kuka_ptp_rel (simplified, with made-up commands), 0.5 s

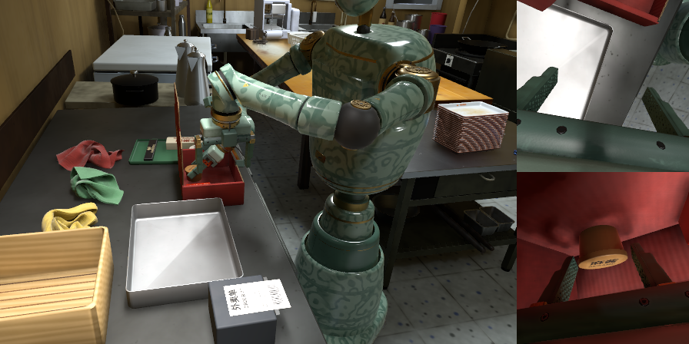R joints 58 28 -80 106 49 -115 -46, 522 -137 37, 66 -26 -71, 38 92 1, 70. L joints 95 34 -83 90 129 -110 -3, 515 159 193, -1 -14 -99, -100 6 0, 110. Torso joints 336. Base. Camera 788 1012 637, -35 -82 -46, -93 37 4

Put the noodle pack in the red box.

R: PTP_REL {A1 0.63, A2 1.79, A3 10.37, A4 12.53, A5 17.47, A6 -20.81, A7 5.72}
R: GRIP(73.6)
